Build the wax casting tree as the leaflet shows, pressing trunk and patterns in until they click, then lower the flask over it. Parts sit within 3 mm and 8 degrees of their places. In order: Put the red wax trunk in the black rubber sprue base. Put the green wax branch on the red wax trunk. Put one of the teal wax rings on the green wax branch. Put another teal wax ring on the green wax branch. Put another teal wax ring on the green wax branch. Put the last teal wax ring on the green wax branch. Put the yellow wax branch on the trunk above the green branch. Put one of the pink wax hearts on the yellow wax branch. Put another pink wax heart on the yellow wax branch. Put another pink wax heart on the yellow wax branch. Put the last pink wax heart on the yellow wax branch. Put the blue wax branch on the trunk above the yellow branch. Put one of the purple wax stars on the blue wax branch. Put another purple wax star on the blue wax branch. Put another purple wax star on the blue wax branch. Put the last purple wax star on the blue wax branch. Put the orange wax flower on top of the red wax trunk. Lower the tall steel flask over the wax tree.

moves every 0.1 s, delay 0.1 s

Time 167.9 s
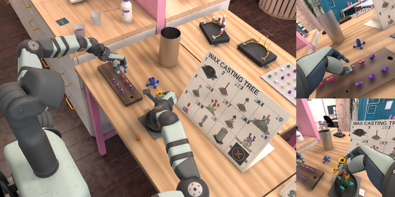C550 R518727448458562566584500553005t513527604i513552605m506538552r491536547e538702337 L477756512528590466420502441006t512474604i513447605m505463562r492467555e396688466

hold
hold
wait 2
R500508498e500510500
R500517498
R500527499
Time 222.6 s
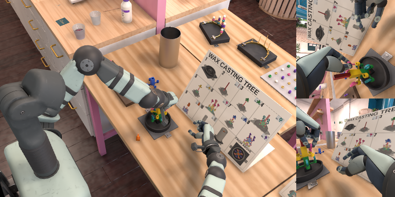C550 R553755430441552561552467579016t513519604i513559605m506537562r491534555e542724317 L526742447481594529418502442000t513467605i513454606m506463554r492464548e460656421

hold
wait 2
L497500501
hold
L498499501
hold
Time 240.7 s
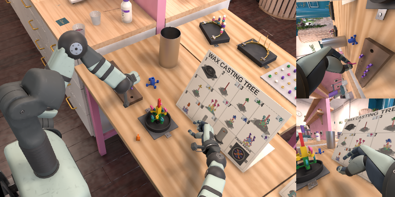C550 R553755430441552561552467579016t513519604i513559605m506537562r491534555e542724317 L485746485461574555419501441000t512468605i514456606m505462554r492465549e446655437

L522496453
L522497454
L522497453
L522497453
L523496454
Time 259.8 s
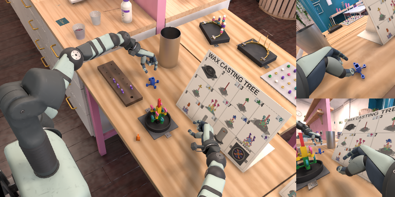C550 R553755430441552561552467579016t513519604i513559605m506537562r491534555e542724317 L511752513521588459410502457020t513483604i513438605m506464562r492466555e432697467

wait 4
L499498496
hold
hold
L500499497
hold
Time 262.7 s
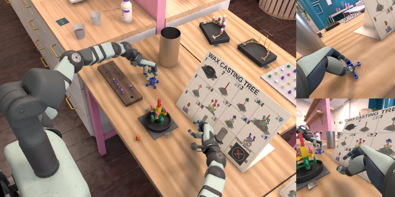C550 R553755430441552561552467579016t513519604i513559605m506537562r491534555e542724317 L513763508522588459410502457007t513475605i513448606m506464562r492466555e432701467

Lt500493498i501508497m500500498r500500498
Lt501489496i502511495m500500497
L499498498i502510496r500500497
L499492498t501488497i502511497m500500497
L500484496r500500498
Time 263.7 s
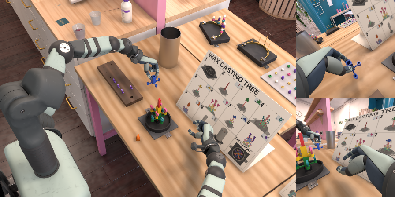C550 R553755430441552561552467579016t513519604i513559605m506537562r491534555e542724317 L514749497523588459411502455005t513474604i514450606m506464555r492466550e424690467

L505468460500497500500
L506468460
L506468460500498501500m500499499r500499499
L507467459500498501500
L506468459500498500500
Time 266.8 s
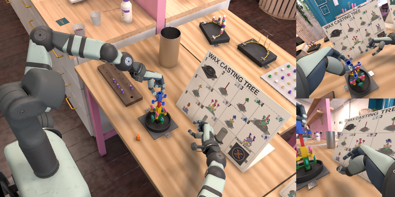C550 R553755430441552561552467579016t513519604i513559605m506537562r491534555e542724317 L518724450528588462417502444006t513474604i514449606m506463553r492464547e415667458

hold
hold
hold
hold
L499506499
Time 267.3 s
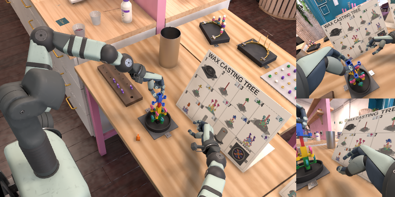C550 R553755430441552561552467579016t513519604i513559605m506537562r491534555e542724317 L518726450528588462417502444006t514474605i514450606m506463553r492464547e415667459

L499513498
L499517499
L499516499
L499514499
L499510499t501492497i501509497
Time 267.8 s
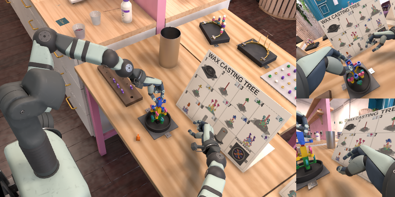C550 R553755430441552561552467579016t513519604i513559605m506537562r491534555e542724317 L518733450528588462417502444006t514474605i514450606m506463553r492464547e417670460

L499505499t500497499i500503499
Lt500501500i500499500
hold
Lt500501500i500499500
Lt500501500
Lt500503500i500497500
Lt500506500i500493500m500500502r500501502
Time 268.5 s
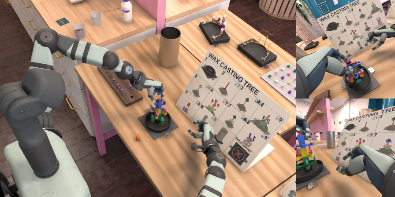C550 R553755430441552561552467579016t513519604i513559605m506537562r491534555e542724317 L518735450528588462417502444009t514476604i513447606m506463553r492464547e417671461

Lm500502504r500501504
Lt499503500m500500505r500501504
Lt499500500i499498500m499500505r500501505
Lm499500505r500501505
hold
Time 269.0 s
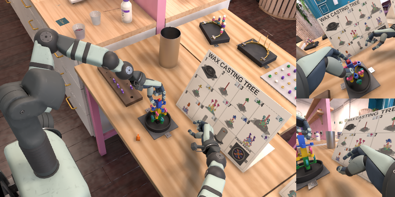C550 R553755430441552561552467579016t513519604i513559605m506537562r491534555e542724317 L518735450528588462417502444017t513481605i513440606m505463559r492466553e417671461

Lm500500502
Li500501499
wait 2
L498492502t500498500i500501500
L496485505t500495500i500504500
L493480507t500495500e491499500
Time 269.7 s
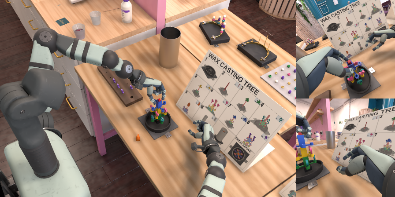C550 R553755430441552561552467579016t513519604i513559605m506537562r491534555e542724317 L518733451528588462417502444015t513480605i513441605m505464562r492466555e417671460

L491480510t500495500i500504500
L487491517504499503500i500504500
L482505525508499506500t500497499
L478516530511499508500t500499500i499500500
L475522534513499510500t500499500i500501500
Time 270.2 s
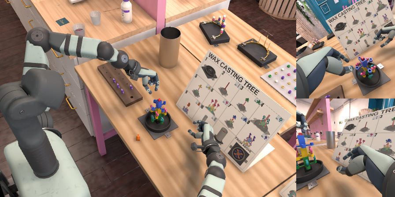C550 R553755430441552561552467579016t513519604i513559605m506537562r491534555e542724317 L511730461523592470418502443006t513474604i513447605m505464562r492466555e411670460

L474525536514499510500t500495499i501505499m500500499r500500499
L474525536513499510500t500499500i500501500m500500501r500500501
L473525536513499510500t500502500m500500501r500500501
L473524535514499510500
L474524534514499509500e502507504
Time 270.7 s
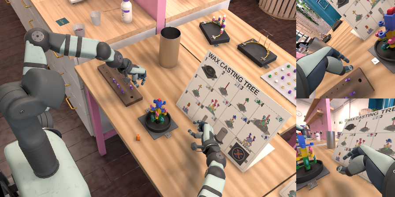C550 R553755430441552561552467579016t513519604i513559605m506537562r491534555e542724317 L497744481506600494419501442005t513473604i513448605m505464562r492466556e409671461

L476524532512499509500e503509505
L483521522508499506500
L492517510505499503500
L497509503
hold
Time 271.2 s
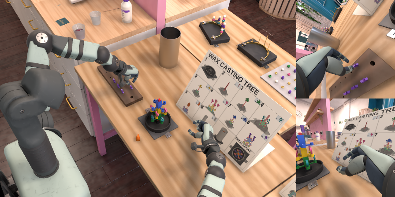C550 R553755431441552561552467579016t513519604i513559605m506537562r491534555e542724317 L488755495495599509420502440006t513474604i513447605m505464563r492466556e410674462

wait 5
L500499498
hold
hold
hold
L500505499500501500500
L500511498
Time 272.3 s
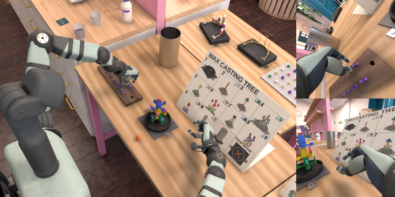C550 R553755430441552561552467579016t513519604i513559605m506537562r491534555e542724317 L488755494495599510420502440006t513474604i513447605m505464563r492466556e410675463

L499514499
L499513499499500500500
L499508499
hold
hold
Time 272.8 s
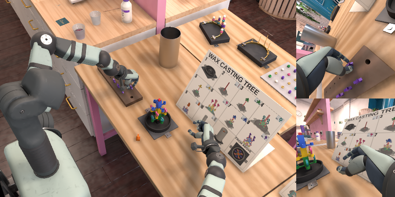C550 R553755430441552561552467579016t513519604i513559605m506537562r491534555e542724317 L488761494495599509419501441006t513474604i513447605m505464563r492466556e412677464

Lt500499500i500501500
Lt500496500i501504500
hold
Lt500496500i501505500
Lt500496500i500504500
Li500504500
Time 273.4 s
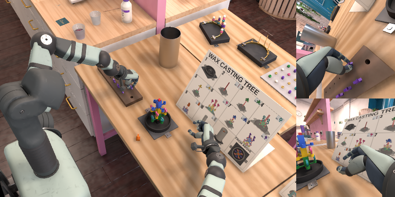C550 R553755430441552561552467579016t513519604i513559605m506537562r491534555e542724317 L488762494495600509419501441001t513471604i514451605m505464563r492466556e412677464

Lt500496500i500505500
Lt500499499i500503499r500500499
Lt500494498i501506497m500500498r500500498
Li501507497m500500497r500500497
L499498498t501490497i502508497
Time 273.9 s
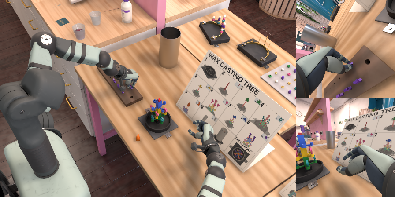C550 R553755430441552561552467579016t513519604i513559605m506537562r491534555e542724317 L488762494495600509419501441000t513469604i514455606m505464562r492466555e412677464

L500491498i501508498m500500497r500500498
L500483496t501491498r500500498
L502475484t501492498i501509497m500500497r500500498
L504470470
L508469461501501500500m500500497r500500498
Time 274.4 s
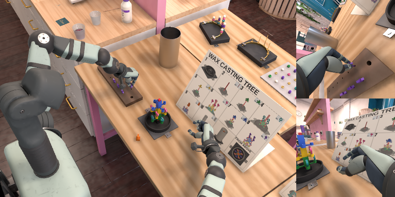C550 R553755431441552561552467579016t513519604i513559605m506537562r491534555e542724317 L488757493495600508419501441000t513467604i514454606m505464558r492466552e410674462

L511470457
L515473456
L519476456m500499499r500499499e525478483
L522479456e529480481
L523479456e530480478
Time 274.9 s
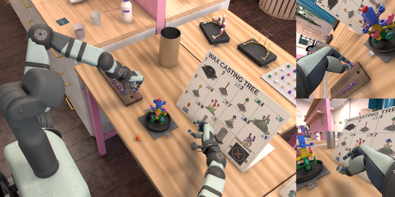C550 R553755430441552561552467579016t513519604i513559605m506537562r491534555e542724317 L496741469495599510419502442000t512468605i514455606m505463555r492466549e417661454

L523479456
L523479457
L525480458
L527483464500501500500
L532493480
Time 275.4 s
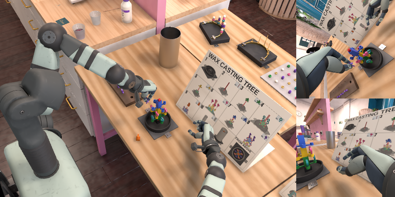C550 R553755430441552561552467579016t513519604i513559605m506537562r491534555e542724317 L508730446495599510419502441000t512468605i514455606m505463554r492465549e432651440

L534502496
L526508504
L514510505
L504507503
hold
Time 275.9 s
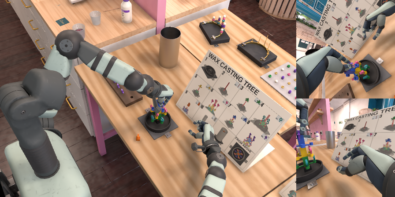C550 R553755430441552561552467579016t513519604i513559605m506537562r491534555e542724317 L523731442495599509418501442000t512468605i514455606m505463554r492465549e445653434

hold
L499499499
hold
hold
hold
hold
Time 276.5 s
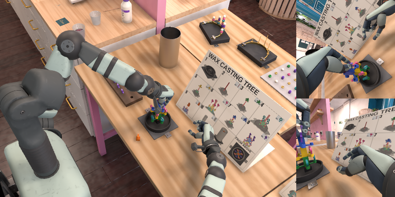C550 R553755430441552561552467579016t513519604i513559605m506537562r491534555e542724317 L523732442495599509418501442000t512468605i514455606m505463554r492465549e445653434

hold
L498500500
L498500501
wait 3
L498500499501499497500
L498501499501498495500
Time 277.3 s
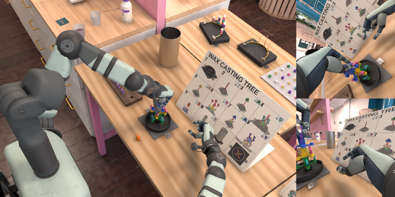C550 R553755430441552561552467579016t513519604i513559605m506537562r491534555e542724317 L523732443495599510418501442000t512468605i514455606m505463554r492465549e445653434

L498502499501498494500
L498503500502498494500
L498506500
L498507500
L499505500
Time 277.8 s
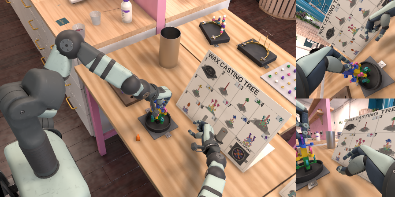C550 R553755430441552561552467579016t513519604i513559605m506537562r491534555e542724317 L523734443504599512421510440000t512468605i514455606m505463554r492465549e445653435

L499501500500499499500
hold
L498500499500500500500
hold
hold
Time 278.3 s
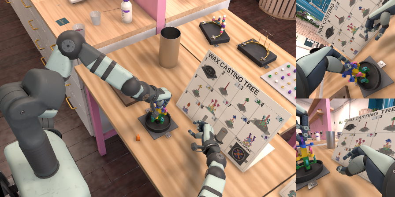C550 R553755430441552561552467579016t513519604i513559605m506537562r491534555e542724317 L523735443504599512421511439000t512468605i514455606m505463554r492465549e445654435

L499499500
hold
Lt502494498i501507498r500499499
Lt500498499i500502499r500499500
Lt500501500i500500499r500501500
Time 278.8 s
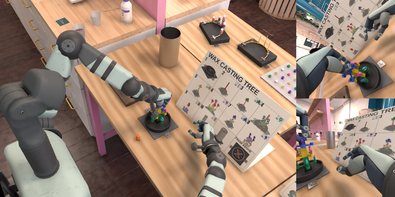C550 R553755430441552561552467579016t513519604i513559605m506537562r491534555e542724317 L523735443504599512421510439000t513468605i514454606m505463554r492465549e445654435

Li500499500r500501501
Lt500500499i500498500
Lt500500499i500497500
Lt500502500i499494500
Lt500505500i498488499m500501502r500500502
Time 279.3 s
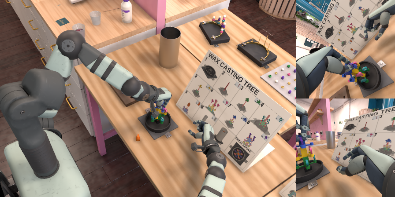C550 R553755430441552561552467579016t513519604i513559605m506537562r491534555e542724317 L523735443504599512421510439000t512471604i514456606m505463554r492465549e445654435

Lt500506500i498487498m500500505r500501504
Lt500503500i499494498m500501506r500501504
Lt500499500i500499500m500500504r500500504
Li500502501m500501503
Lm500500502
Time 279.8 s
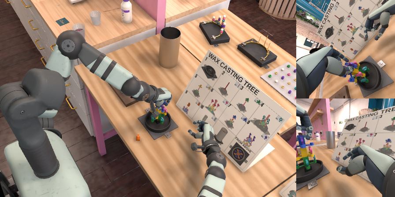C550 R553755430441552561552467579016t513519604i513559605m506537562r491534555e542724317 L523735443504599512421510439009t512476605i513445605m505464560r492466554e445654435

Li500502500
hold
L499496500
L499492500m500500501
L499489499e498500502
L499489499
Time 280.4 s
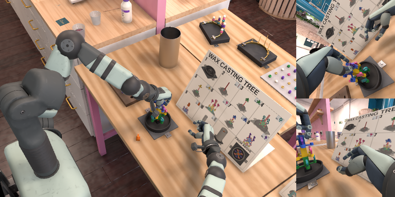C550 R553755430441552561552467579016t513519604i513559605m506537562r491534555e542724317 L523734443504599512421510439006t512474605i513447605m505464562r492466555e445653435

L500494501499501500500
L501497502497503501500
L503500504495505501500
L505500505493506501500
L504500505494505501500
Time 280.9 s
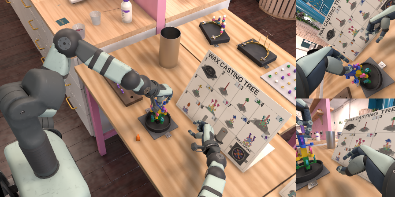C550 R553755430441552561552467579016t513519604i513559605m506537562r491534555e542724317 L524731443503600509419508441006t512474605i513447605m505464562r492466555e442654438

L502499503496503501500
hold
hold
hold
hold
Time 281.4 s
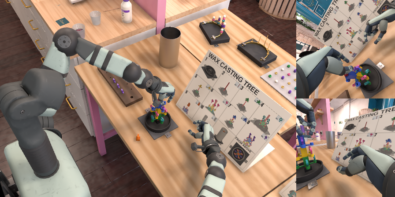C550 R553755430441552561552467579016t513519604i513559605m506537562r491534555e542724317 L525731445502600501416502446006t512474605i513447605m505464562r492466555e441656441

hold
L500501499499500500500
L500503498
L499505498
L499506499500501500500
L499509499
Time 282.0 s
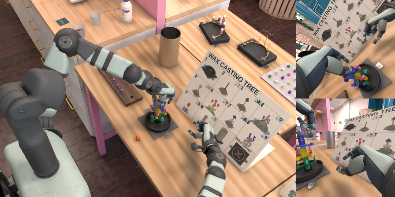C550 R553755430441552561552467579016t513519604i513559605m506537562r491534555e542724317 L526733444502600500416502446006t512474604i513447605m505464562r492466555e441656441

L498513500
L498515500
L498515501
Lt502504502
L498513503t503505502
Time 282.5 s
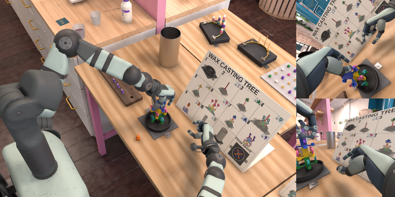C550 R552755430441552561552466579016t513519604i513559605m506537562r491534555e542724317 L526734443503600501415503447003t510471603i513447605m505464562r492466555e442657442

L498508503t504506502
L498501503
L498496502t504506502
L498492501
L497491500
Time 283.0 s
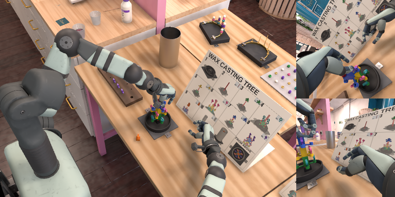C550 R553755430440552561552467579016t513519604i513559605m506537562r491534555e542725317 L526733444501600500415501447007t514475605i513447605m505464562r492466555e442657441

Lt499498500
Lt498497499
hold
hold
hold
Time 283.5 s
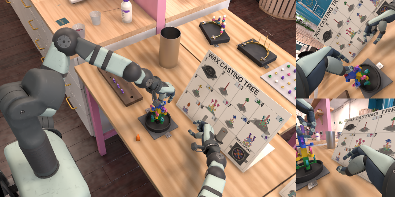C550 R553755430441552561552467579016t513519604i513559605m506537562r491534555e542724317 L525731445502600500415502447007t513475605i513447605m505464562r492466555e441656441

hold
L498499498502499501500
L497500497503497502500
L495501495505496504500
L494502494506495505500
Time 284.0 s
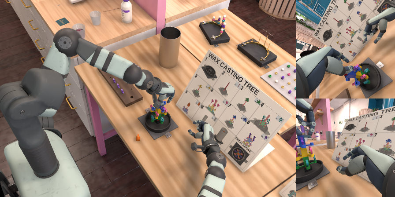C550 R553755430441552561552467579016t513519604i513559605m506537562r491534555e542724317 L525731444500600503417501444006t513474604i513447605m505464562r492466555e442655439

L495504495505496503500
L496507497503498502500
L497509499
L498509500
L499506500
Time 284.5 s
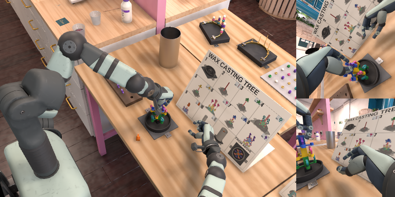C550 R553755430441552561552467579016t513519604i513559605m506537562r491534555e542724317 L523735443494599509419501441006t513474604i513447605m505464562r492466555e447654434

hold
hold
Lt499499500i500502500
Lt500495500i501505500
Li501505500
Lt500495500i501505500
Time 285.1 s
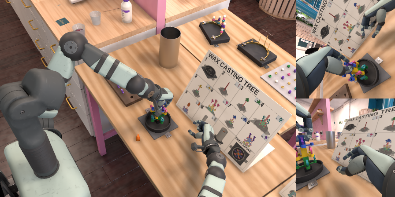C550 R553755430441552561552467579016t513519604i513559605m506537562r491534555e542724317 L523736443494599509419501441005t512474604i513448605m505464562r492466555e447654435

Lt500495500i501505500
Lt500495500i501505500
Lt500498499i500503499
Lt500494498i500507497m500500498r500500499
Lt501493497i501508497m500500497r500500497
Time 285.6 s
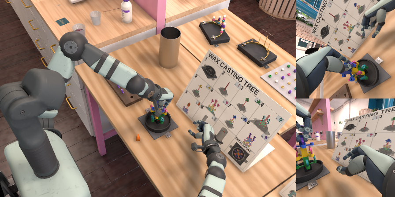C550 R553755430441552561552467579016t513519604i513559605m506537562r491534555e542724317 L523736443494599509419501441000t513468605i514454606m505464563r492466555e447654435

L499498500t501491497i501505498
L499496500t501491497i501503498m500500497r500500498
Li500502498r500500498
Li500503498m500500497r500500498
hold
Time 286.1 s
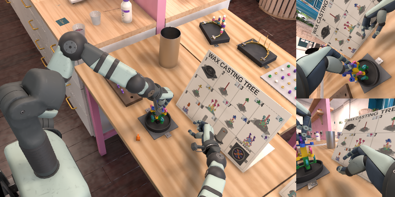C550 R553755430441552561552467579016t513519604i513559605m506537562r491534555e542724317 L523735443494599509419501441000t512470605i514457605m505464558r492466552e447654435

Lm500500497r500500498
hold
hold
L499501500i501503498m500499499r500499499
L500503500t501493498i500502499
L500503500t500498499i500501500m500500501
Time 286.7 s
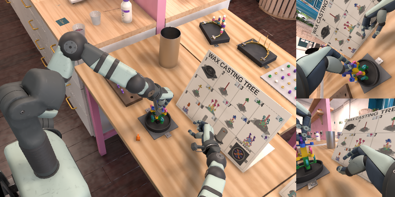C550 R553755430441552561552467579016t513519604i513559605m506537562r491534555e542724317 L523735443494599509419501441000t512470605i514457605m505463554r492465549e447654435

Lt500501500i500499500m500501501r500501501
hold
Li500499500
Lt500501500i499497501
Lt500502500i499495501
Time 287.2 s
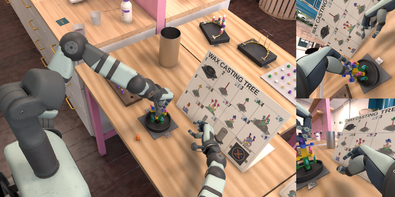C550 R553755430441552561552467579016t513519604i513559605m506537562r491534555e542724317 L523736443494599509419501441000t512472605i514457605m505464555r492466549e447655435

Lt500506499i498489500m500500502r500500502
Lt501504500i499490500m500500504r500500504
Lt500501500i499494499m500500505r500500504
Lt500498500m500500504r500500503
Lt500497500r500500502
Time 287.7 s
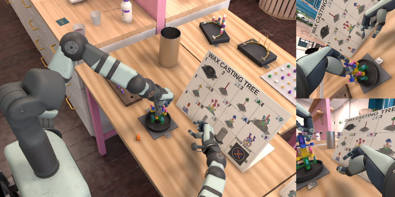C550 R553755430441552561552467579016t513519604i513559605m506537562r491534555e542724317 L523736443494599509419501441008t512476605i513448605m505464560r492466553e448655435

L499498500m500500502
L499492500r500500501
L497485502
L489477511
L480474520
L471484526500500499500
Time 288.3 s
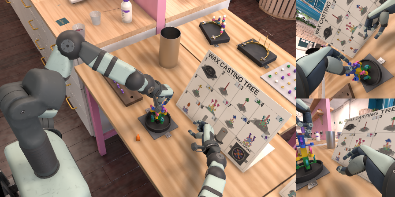C550 R553755430441552561552467579016t513519604i513559605m506537562r491534555e542724317 L522730445494599509419501441006t513474605i513447605m505464562r492466555e444652435

L466500528499500499500e467505524
L464514526e470512527
L464523524
L465527523
L465527522499500499500
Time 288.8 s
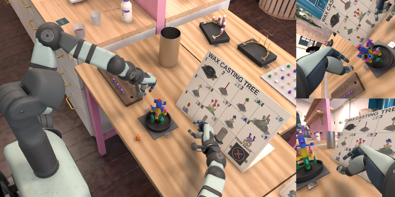C550 R553755430441552561552467579016t513519604i513559605m506537562r491534555e542724317 L505732459495600508419501441006t513474605i513447605m505464562r492466555e426655447

L464527522
L465526524
L468524528
L470521533
L475517536499500500500e470529513
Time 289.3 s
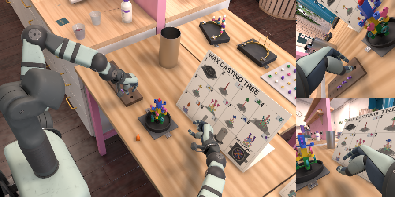C550 R553755430441552561552467579016t513519604i513559605m506537562r491534555e542724317 L487746473496600507419501441006t513474605i513447605m505464562r492466555e408666458

L480513535
L487512523
L493512510
L498507502
L499502500
